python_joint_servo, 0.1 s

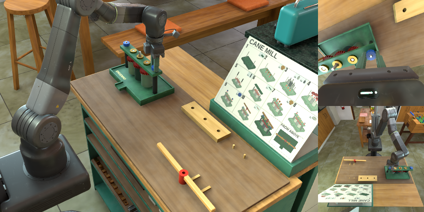R joints -21 41 69 0 70 -144, 611 145 173, 0 0 -100, -26 -97 0, 27. Torso joints 472. Base. Camera -90 -961 1019, 43 65 -63, 84 -54 1
arm.servo_j([-0.369, 0.717, 1.208, 0.006, 1.218, -2.513])
arm.gripper.move(0.027)
torso.move(0.472)
base.move(0.000, 0.000, 0.000)

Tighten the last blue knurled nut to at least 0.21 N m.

arm.servo_j([-0.368, 0.720, 1.207, 0.006, 1.215, -2.090])
arm.gripper.move(0.000)
